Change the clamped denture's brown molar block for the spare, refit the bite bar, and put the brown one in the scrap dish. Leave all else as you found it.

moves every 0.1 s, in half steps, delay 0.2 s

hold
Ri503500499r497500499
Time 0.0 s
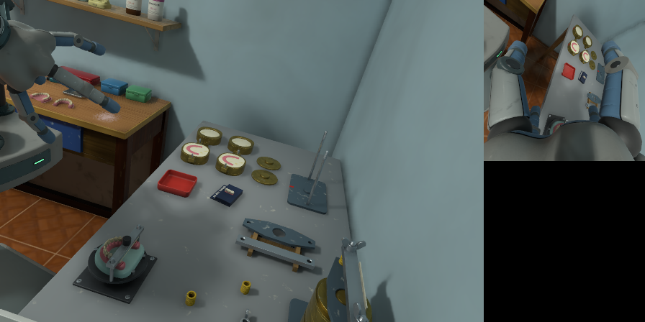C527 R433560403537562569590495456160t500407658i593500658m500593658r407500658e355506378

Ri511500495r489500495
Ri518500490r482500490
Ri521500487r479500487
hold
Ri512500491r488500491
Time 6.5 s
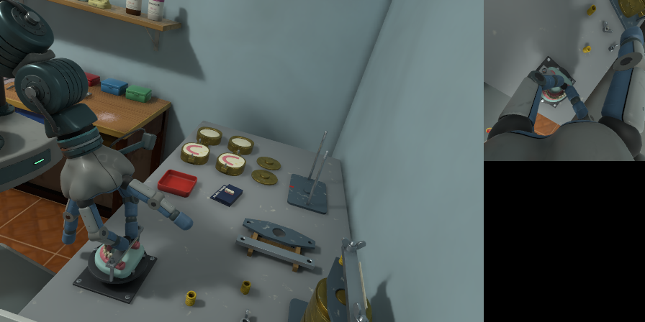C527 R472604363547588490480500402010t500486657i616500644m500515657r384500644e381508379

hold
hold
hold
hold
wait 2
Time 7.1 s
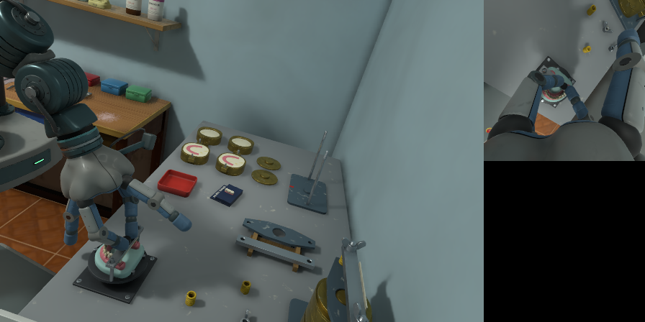C527 R472604363547588490480500402010t500486657i613500647m500515657r387500647e381508379

hold
hold
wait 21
R500480500
R500460503
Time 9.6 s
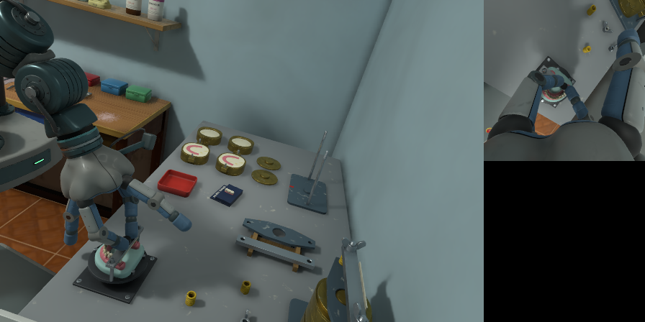C527 R472604363547588490480500402010t500486657i613500647m500515657r387500647e381508379

R496456520
R493468542
R486490570
R481512588
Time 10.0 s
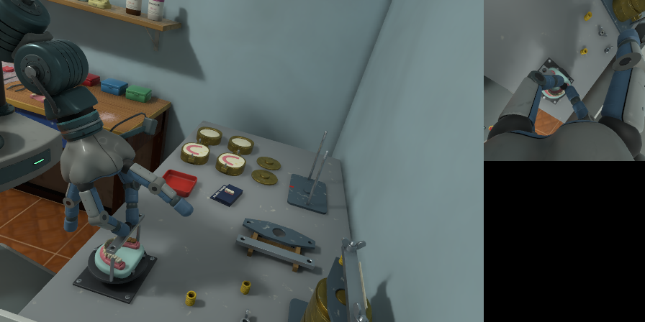C527 R471597366547588490480500402010t500486657i613500647m500515657r387500647e378507379

R481528594500502500500
R479538593e508504520
R481550586
R483562573
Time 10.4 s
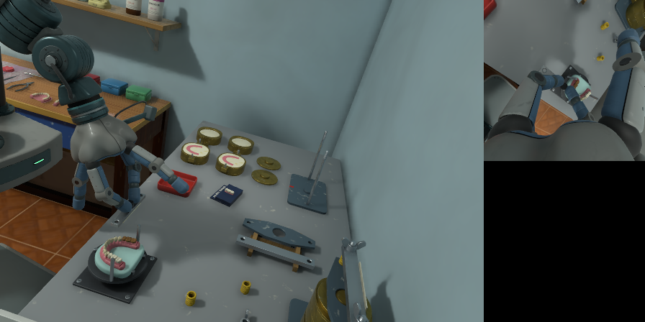C527 R468599382547588490479500402010t500486657i613500647m500515657r387500647e375506383

R492568551
R495566527
R495548510
R497530503
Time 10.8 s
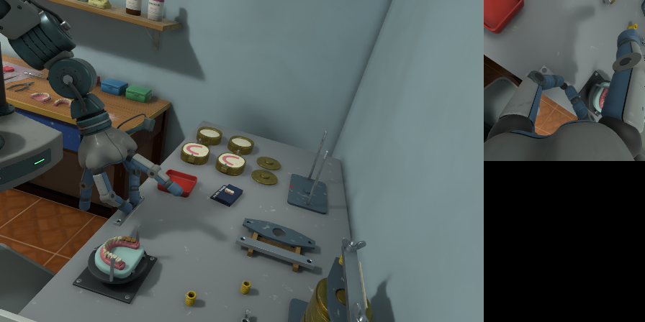C527 R464613397547588490479500402010t500486657i613500647m500515657r387500647e382507388

R499514501
hold
hold
Rm500498499
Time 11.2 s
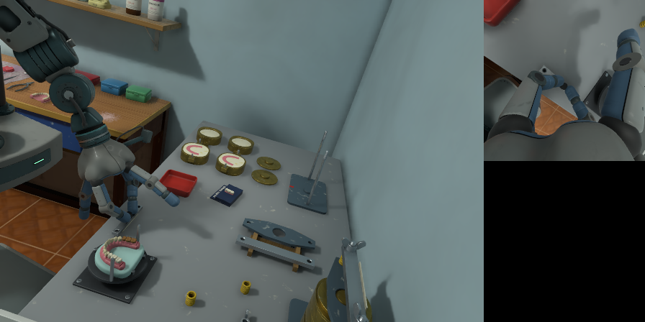C527 R464619398547588490479500402010t500486657i613500647m500515657r387500647e387509390

Rt500501500m500499500
Rt500499500m500501500
R500498500t500497500m500503500
R500488500t500495500m500505500
R502474496t500499500m500500499
R503452483500498500500t500499500i505500496m500499500r495500496
R505440468500496503500i508500494m500499500r492500494
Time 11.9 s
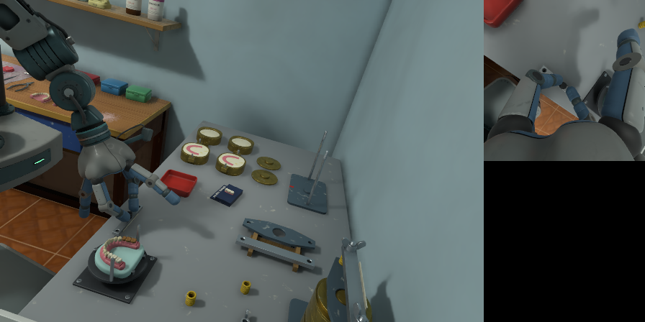C527 R464617398547588490479500402017t500482657i613500647m500519657r387500647e386509390

R511444444500492503500i508500494r492500494
R519456423500486503500i506500495r494500495
R520470410501484504500i504500497r496500497
R519482409501486504500
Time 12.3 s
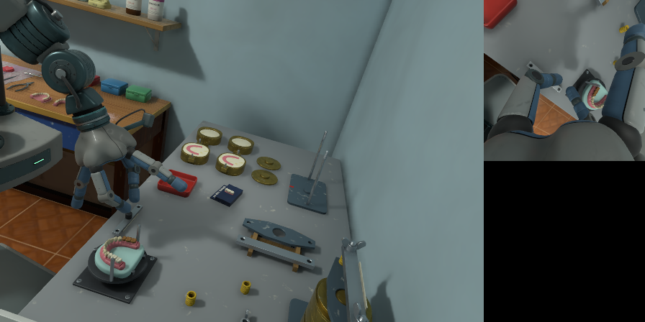C527 R466606389546588492484500401016t500482657i621500641m500517657r379500641e379506385

R516496423501488501500
R512508442500490500500
R507524469500494500500
R502534490
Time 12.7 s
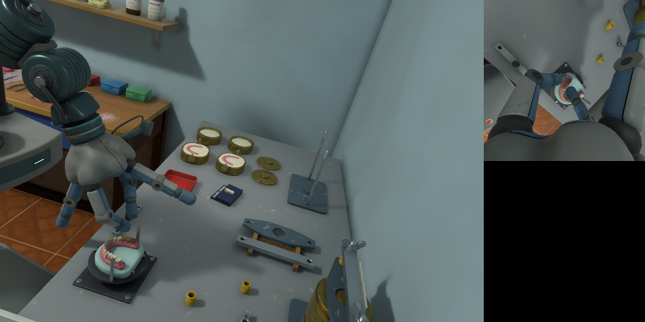C527 R470602373545589497493500400016t500482657i624500638m500517657r376500638e379507380

R501530499500500500500
R500520500
hold
hold
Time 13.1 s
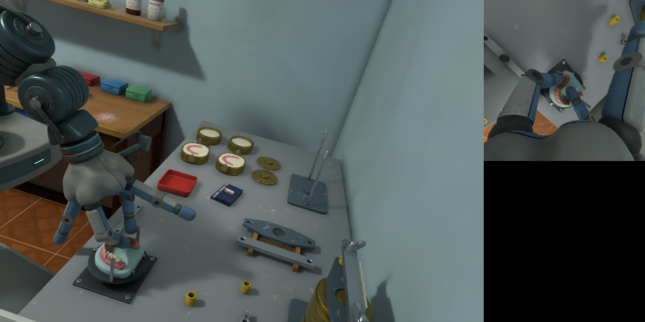C527 R471609369545589499496500400016t500482657i624500638m500517657r376500638e383508378

hold
Rt500505500m500496500
hold
Rt500505500m500496500
Rt500505500m500496500
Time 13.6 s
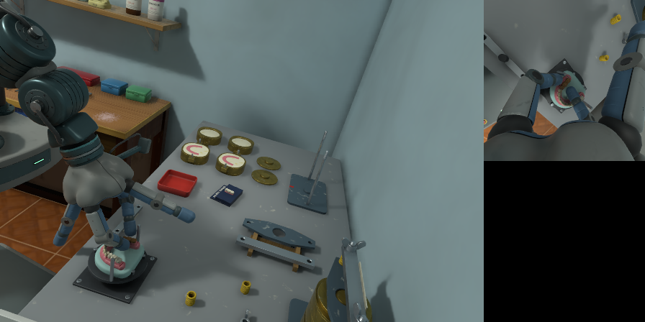C527 R470609369545589499496500400015t500483657i624500638m500517657r376500638e383509378

Rt500505500m500495500
Rt500502499m500497499
Rt500502498i498500502m500495497r502500502
R500502500i496500504r504500504
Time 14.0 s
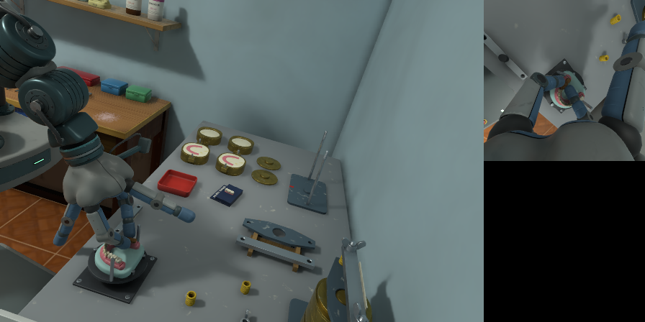C527 R471609369545589499496500400006t500488658i624500638m500513658r376500638e383509378

Rt500505498i495500504m500494497r505500504
Ri496500503r504500503
Ri497500503r503500503
Ri494500504r506500504
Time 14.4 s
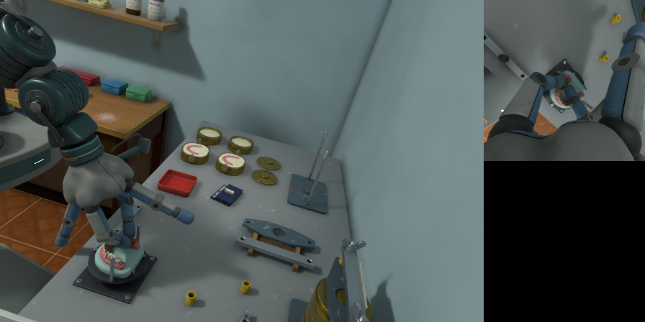C527 R470609369545589499496500400005t500488658i621500641m500512657r379500641e384509378

hold
R500490500
R500472500i497500502r503500502
R500450506
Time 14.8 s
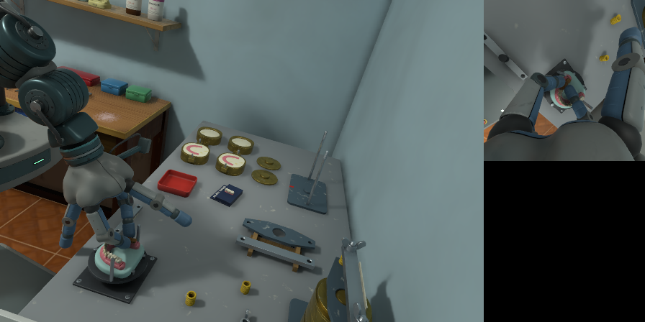C527 R470609370545589499496500400005t500489658i614500646m500513658r386500646e383509378

R499436517
R497444538500502500500
R495468565500506500500
R493496580499510501500
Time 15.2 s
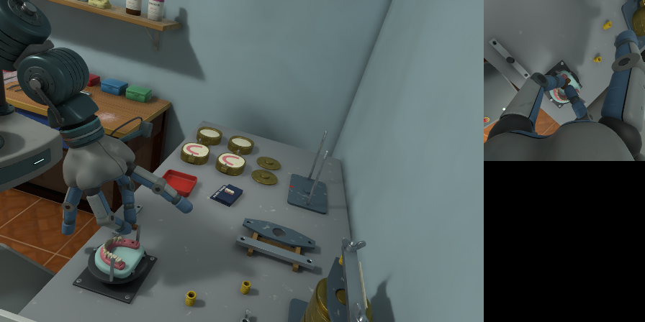C527 R470600371545589498496500400005t500489658i611500648m500513658r389500648e378507379

R492518589499510501500
R494532590500508500500
R492538589500506500500
R491542587500506500500e531508528
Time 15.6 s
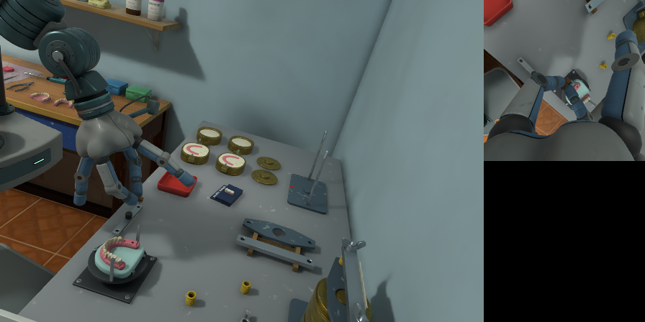C527 R468598387544590495490500400005t500489658i611500648m500513658r389500648e376506383

R491544587500508500500e535512535
R490544586500508500500
R492546586500506500500
R493546575500504500500
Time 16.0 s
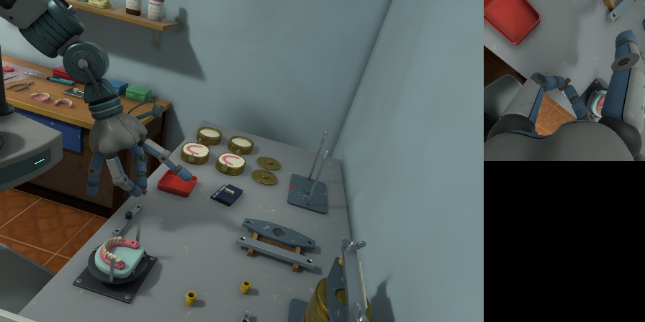C527 R466606406544589493485500401005t500489658i611500648m500513658r389500648e383507389

R495546559501506501500
R497540538
R498532518501502499500
R497518503
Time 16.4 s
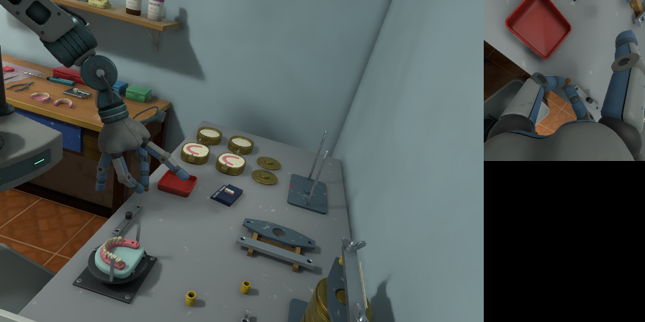C527 R465616421543590491480500402005t500489658i611500648m500513658r389500648e392510399

R499508499
hold
hold
Rt500503499m500495498
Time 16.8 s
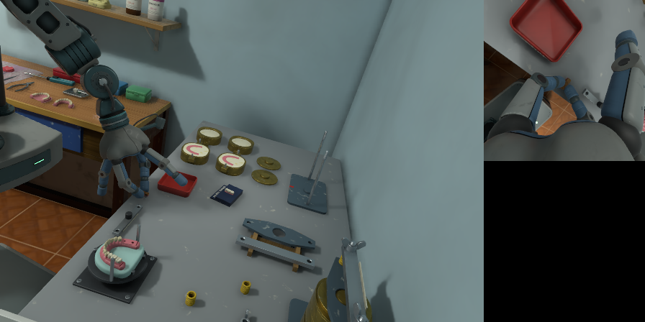C527 R464621424544589491479500402005t500489658i611500648m500513658r389500648e395511402

Rt500501499m500498499
Rt500499500m500501500
R500498500t500497500m500503500
R500486500t500495500m500505500
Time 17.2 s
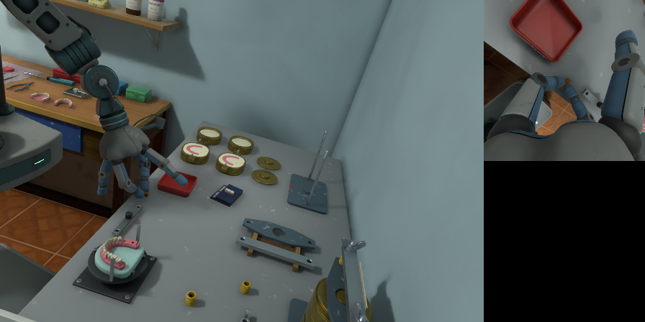C527 R464621424544589491479500402006t500488658i611500648m500513658r389500648e395511402

R500472500t500494500i506500496m500505500r494500496
R500466500t500496500i509500493m500502500r491500493
R500466500i510500492r490500492
R500480500i507500494r493500494
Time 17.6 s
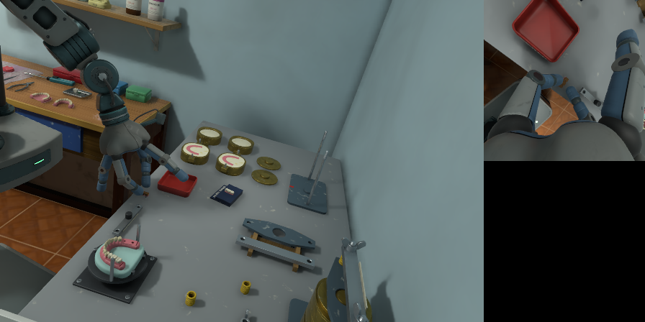C527 R464617424544589491479501402017t500482658i614500646m500518658r386500646e393511400

Ri505500496r495500496
hold
hold
R500498500m500501500
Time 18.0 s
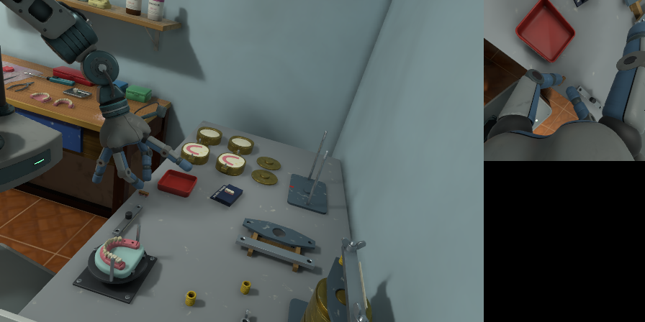C527 R464614424544589491479500402017t500482658i623500639m500518658r377500639e391509398

Rt500490503m500511503
Rt500465507m500535507
Rt500448505m500559504
Rt500446498m500562497
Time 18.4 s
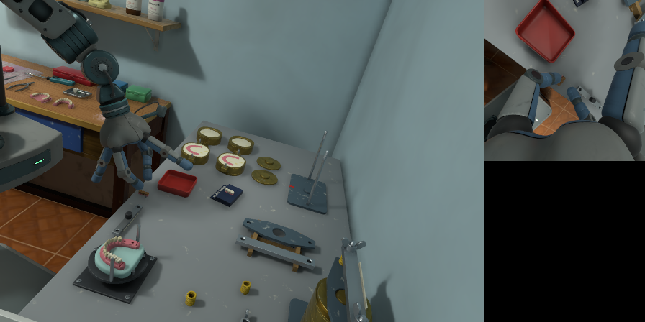C527 R464613424544589491479500402030t500475660i624500638m500524660r376500638e391509398

Rt500459492m500544492
hold
hold
Rt500497499m500503499
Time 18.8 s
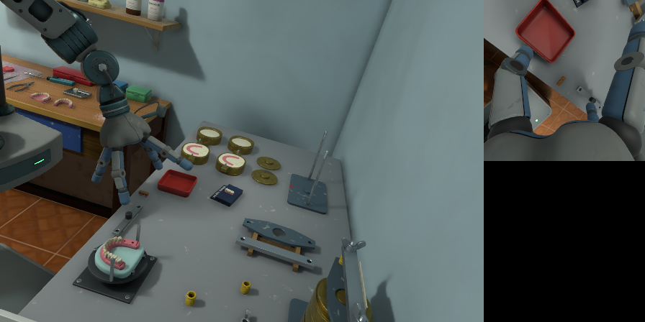C527 R464613424544589491479500402157t500412659i624500638m500588660r376500638e391509398

R503500500t500505500m500494500
R510494502501502504500t500513500m500488500
R518486505503504509500t500512500m500488500
R534486510504506510500t500511500m500489500
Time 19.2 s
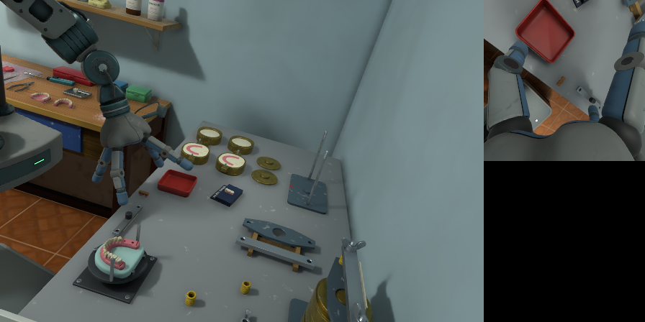C527 R464613424544589491479500402160t500409657i624500638m500592658r376500638e391509398

R549490515505508512500t500512500m500489500
R556496516505508512500t500512500m500489500
R556498516504508510500t500511500m500489500
R555500515504508510500t500512500m500489500
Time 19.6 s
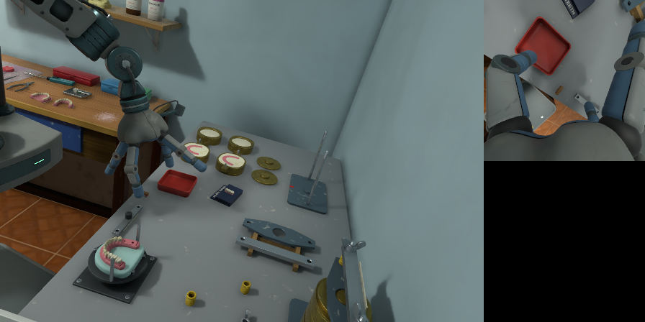C527 R473611426536593492474501404128t500428658i624500638m500575658r376500638e397510400

R556500516504508510500t500512500m500489500
R556500516505508512500t500512500m500489500
R556500516505508512500t500512500m500489500
R555500515505508512500t500512494m500488499
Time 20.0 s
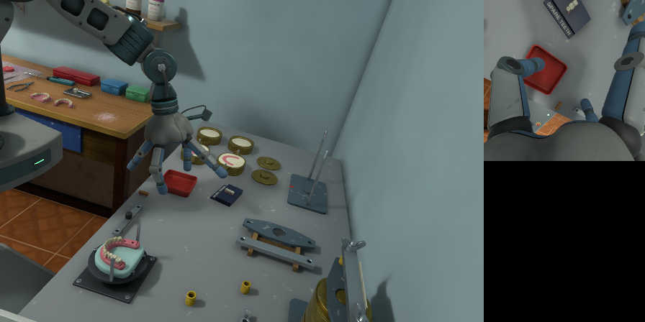C527 R483611430528596492469502405103t500441658i624500638m500563658r376500638e410514404

R555500515505508512500t500512484m500488498
R555502515504508510500t500512477m500488489
R556502516504508510500t500512477m500489482
R555504518504508510500t500511485m500487473
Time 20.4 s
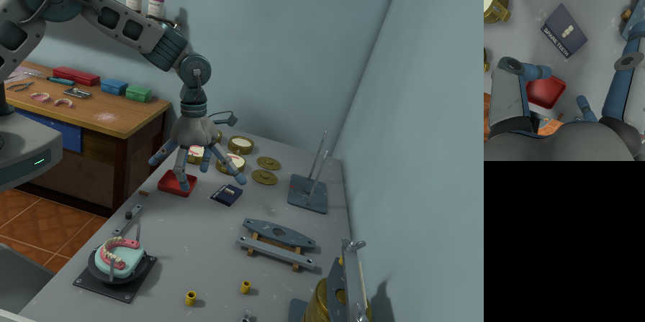C527 R496611434517598495462502408069t500460646i624500638m500548656r376500638e423519408

R555506518504508510500t500510493m500488479
R556512516505508512500t500511498m500489487e564548517
R553518516507508513500t500505500m500491496e565550514
R546528512505508512500t500505500m500488499
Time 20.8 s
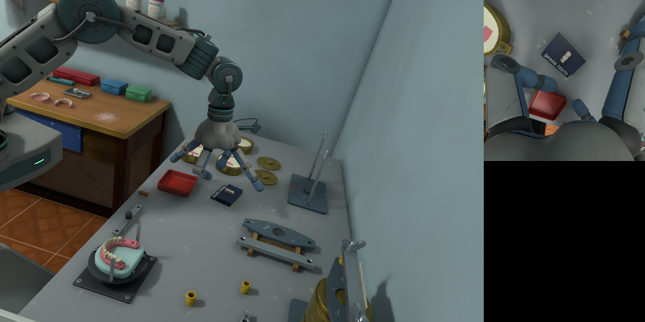C527 R507612438509600496456501410038t500474627i624500638m500532630r376500638e436526413

R538536511505508509500t500501500m500498499
R522536507t500503499i497500503m500499498r503500503
R508530500501502501500t500501500i500500499m500499499r501500500
R500516500t500501499i498500501m500496499r502500501
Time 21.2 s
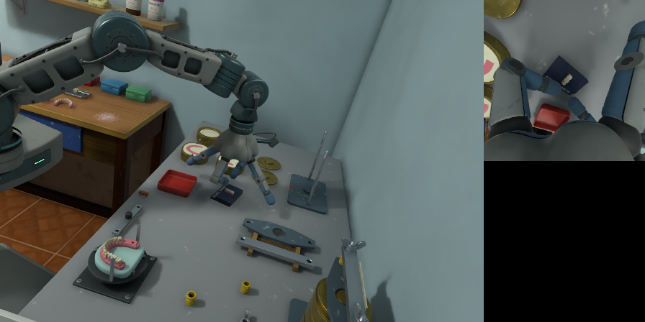C527 R516618441500600500451500413024t500480627i624500638m500523627r376500638e449536416

Ri497500502r503500502
Rt500501501i501500499m500497501r498500498
Rt500501500i501500499m500499500r499500499
Rt500499501i503500498m500501501r497500498
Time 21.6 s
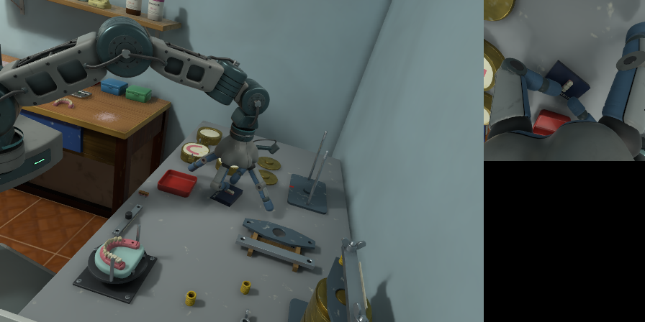C527 R517622441500600500451500413020t500481626i621500641m500520626r379500641e451539417

R500500500t500500501m500499500
Rm500499501
Rt500501500
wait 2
R499510499500502500500
R499522499500504500500
